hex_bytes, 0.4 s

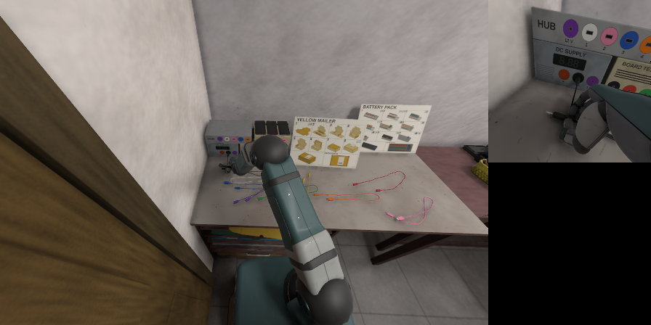R -107 757 638, -49 87 10, 20 0 98, 1, tips 17 37 105, 18 63 107, 6 44 74. Base. Camera 757, 0 74 68, 100 0 0

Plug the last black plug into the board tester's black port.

7F7805820800800800FFF80080D80D7FF82F8088007F980D800800800
